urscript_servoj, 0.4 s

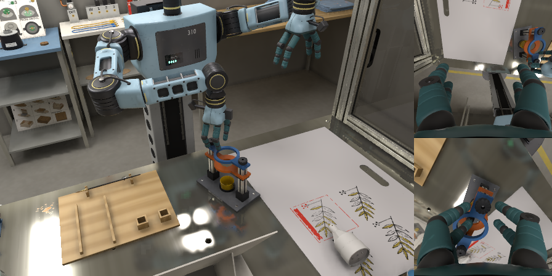R joints 80 27 -81 101 -98 96 127, 443 -53 175, 0 0 -100, -59 81 0, 40, tips 18 -28 131, 19 28 131, -19 28 131, -19 -28 131. L joints 110 42 -79 86 -76 115 -42, 481 216 406, 0 0 -100, 0 -100 0, 112, tips 19 66 131, 19 -66 131, -19 -66 131, -19 66 131. Torso joints 721. Base. Camera 1202 -488 794, -73 38 -57, 49 87 -4
servoj([1.3989, 0.4731, -1.4175, 1.7673, -1.7114, 1.6674, 2.2200]) # right
rq_move(164) # right
set_thumb([0.018, -0.028, 0.131]) # right
set_index([0.019, 0.028, 0.131]) # right
set_middle([-0.019, 0.028, 0.131]) # right
set_ring([-0.019, -0.028, 0.131]) # right
servoj([1.9280, 0.7348, -1.3790, 1.4926, -1.3183, 2.0123, -0.7299]) # left
rq_move(0) # left
set_thumb([0.019, 0.066, 0.131]) # left
set_index([0.019, -0.066, 0.131]) # left
set_middle([-0.019, -0.066, 0.131]) # left
set_ring([-0.019, 0.066, 0.131]) # left
set_torso([0.721])
set_base([0.000, 0.000, 0.0000])

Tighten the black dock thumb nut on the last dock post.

servoj([1.4279, 0.4773, -1.4560, 1.8390, -1.6931, 1.6441, 1.1519]) # right
set_index([0.019, 0.029, 0.131]) # right
set_ring([-0.019, -0.027, 0.131]) # right
set_base([0.000, 0.000, -0.0002])
